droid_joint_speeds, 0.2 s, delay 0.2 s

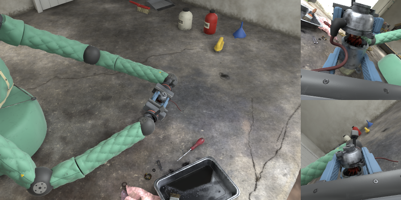R joints 34 13 -33 80 107 -36 -47, 915 76 230, 42 91 6, 82 -34 -46, 47. L joints 54 22 -55 49 -41 95 -73, 882 88 171, -42 -91 -4, -82 36 45, 45. Torso joints 27. Camera 865 -909 1093, -1 75 -67, 100 -1 -2

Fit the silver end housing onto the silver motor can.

[-0.04, -0.05, 0.07, -0.05, 0.12, -0.14, -0.13, 0.66, 0.00, 0.00, 0.00, 0.00, 0.00, 0.00, 0.00, 0.68, 0.000]
